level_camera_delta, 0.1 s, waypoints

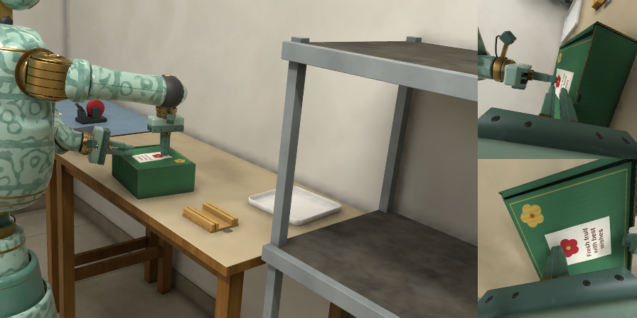R -205 563 1800, -1 100 -1, -87 -1 -49, 0. L -311 549 1742, 92 20 33, -17 98 -11, 10. Base. Camera 1472, 2 30 95, 100 -8 0

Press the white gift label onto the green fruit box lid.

R500498500501500500501 L490495510500500500503 B499500500
